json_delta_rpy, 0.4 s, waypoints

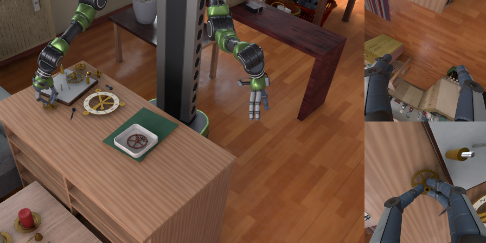R 706 -255 840, -6 2 -100, -90 42 6, 3, tips 0 -10 145, 12 10 146, -12 9 146. L 532 685 1057, 33 34 -88, -94 6 -33, 126, tips 0 75 145, 12 -74 147, -12 -74 147. Base. Camera 1761 930 2073, -67 -32 -67, -46 89 4

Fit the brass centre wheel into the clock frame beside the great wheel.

{"right": {"position": {"x": -20.2, "y": -3.8, "z": 68.6}, "grip": 0.00, "thumb": {"thumb_x": 0.0, "thumb_y": 4.1, "thumb_z": -1.0}, "index": {"index_x": 0.0, "index_y": -3.7, "index_z": -1.6}, "middle": {"middle_x": 0.0, "middle_y": -4.1, "middle_z": -1.4}}, "left": {"position": {"x": 0.1, "y": 0.0, "z": 0.0}, "rotation": {"roll": -0.1, "pitch": 0.0, "yaw": 0.0}}, "base": {"forward": 0.0, "left": -0.1, "turn_left": 0.0}}
